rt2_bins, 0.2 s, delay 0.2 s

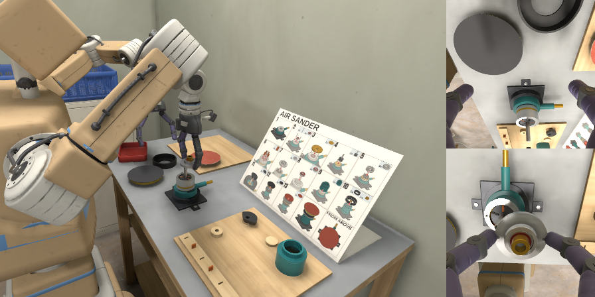R 389 -66 149, 0 1 -100, -1 -100 -1, 52, tips 0 -34 146, 0 34 146. L 381 156 137, 0 -34 -94, 100 -1 0, 106, tips 0 61 146, 0 -61 147. Base. Camera 39 -721 524, 53 74 -41, 83 -56 5

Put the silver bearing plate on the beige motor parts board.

0 126 93 119 128 128 128 181 128 128 128 128 128 128 128 128 128 128 128 128 41 128 128 128 128 128 128 128 128 128
